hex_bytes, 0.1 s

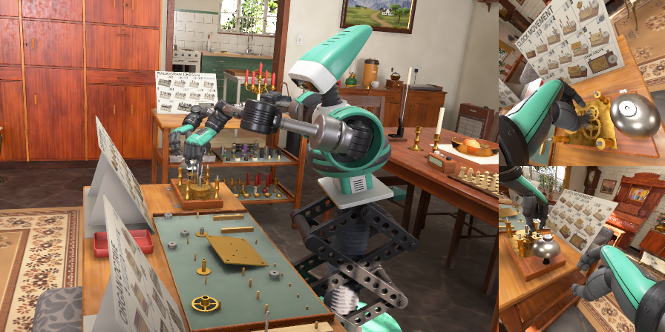R -228 498 1861, 12 85 -51, -63 -33 -70, 36, tips 15 21 124, 24 72 125, 7 72 126, -10 41 66, -21 40 59. L -162 477 1646, -4 100 -1, 77 4 64, 7, tips 14 -31 125, 15 -62 126, 7 -43 69, -10 -40 62, -22 -39 56. Base. Camera 595, 2 27 96, 100 -8 0

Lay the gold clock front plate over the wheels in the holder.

800800800800800800A0280080080080080080080080080080080080080080080080D7FC78A800800800EE78008008008008008008008008008008008007F27F7807800800800
